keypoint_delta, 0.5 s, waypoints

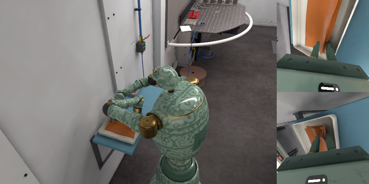R -272 1187 1144, -29 86 -42, 34 51 79, 22. L -114 1188 1074, -28 86 -42, 34 50 80, 22. Base. Camera 2017, -4 62 78, 100 6 0

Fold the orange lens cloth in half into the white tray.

R512458521499500502499500502 L512459523501500500501500500
